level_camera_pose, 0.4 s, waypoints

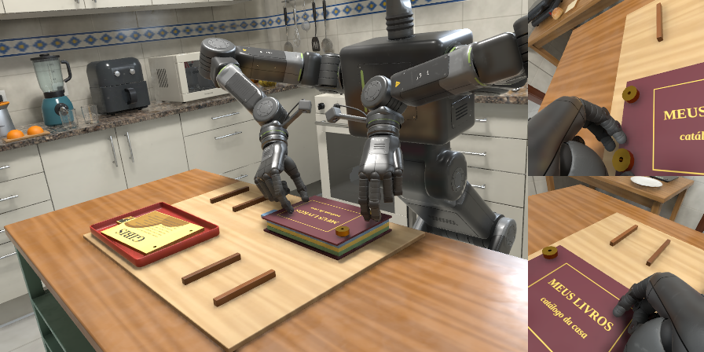R 30 340 920, 40 88 -26, -54 0 -84, 31, tips 17 15 124, 16 79 125, 6 44 72, -10 40 64, -21 39 58. L 171 333 815, 0 100 1, 35 0 94, 30, tips 15 -24 124, 24 -70 125, 6 -70 125, -10 -40 66, -21 -40 59. Base. Camera 395, -3 29 96, 99 12 0
R507585480540588474446500416031t500500500i500500500m500500500r500500500l500500500 L543583454500600501535500594030t500500500i500500500m500500500r500500500l500500500 B500500500

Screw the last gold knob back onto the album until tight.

R507586480539588475446500416032t498500500m500500499 L543584454500600501452500588031i500499500m500501500
